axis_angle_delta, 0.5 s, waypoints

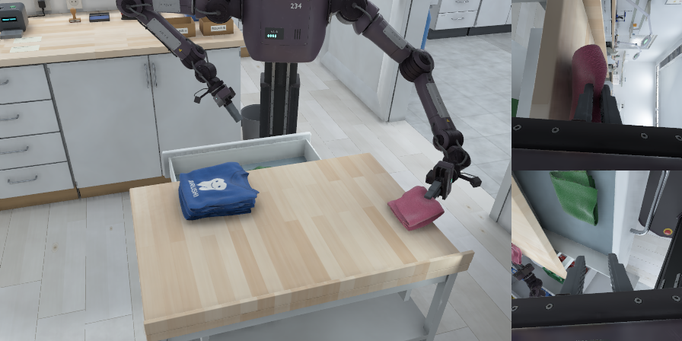R 134 -160 859, 32 60 -73, -79 -26 -56, 30. L 598 439 857, 78 -61 -15, 6 -16 98, 9. Base. Camera 1731 -52 1713, -82 -2 -56, -3 100 2

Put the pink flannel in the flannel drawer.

right position: 0.0 0.0 0.0; rotation: 1.00 -0.03 -0.06 0.1
left position: -4.0 -2.7 6.3; rotation: -0.93 -0.36 -0.02 6.2; gripper: 0.5
base: 0.0 0.0 0.0
